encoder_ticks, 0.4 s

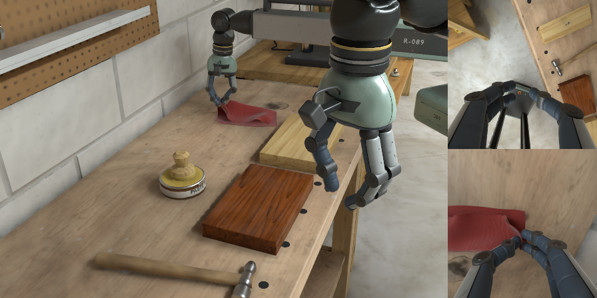R joints 47 91 269 2 -85 -20, 544 -685 63, 9 -5 -99, 88 -46 10, 0, tips 0 -10 146, 12 6 148, -12 5 148. L joints 4 112 267 1 -111 105, 690 213 306, 2 -1 -100, 32 -95 2, 21, tips 0 20 145, 12 -18 146, -12 -18 146. Torso joints 664. Camera 969 613 615, -28 -84 -47, -94 34 -5
2581,3084,269,2072,1076,1826,0,0,-10,146,12,6,148,-12,5,148,2096,3322,267,2058,784,3241,21,0,20,145,12,-18,146,-12,-18,146,664

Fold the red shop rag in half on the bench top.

2594,3082,268,2079,1097,1812,0,0,5,140,12,-7,142,-12,-6,142,2096,3322,267,2058,784,3241,21,0,19,145,12,-19,146,-12,-18,146,664
